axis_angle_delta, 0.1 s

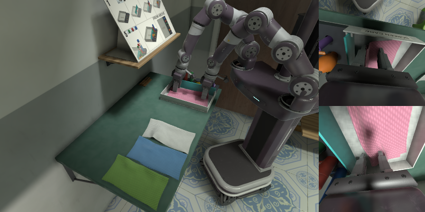R 432 -285 31, 14 -6 -99, 70 72 5, 36. L 299 -157 32, 9 -2 -100, 70 71 5, 36. Base. Camera 815 638 704, -21 -74 -64, -96 29 -1

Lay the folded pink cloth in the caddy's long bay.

right position: 0.0 0.0 0.1
left position: 0.0 -0.1 0.1
base: 0.0 0.0 0.0
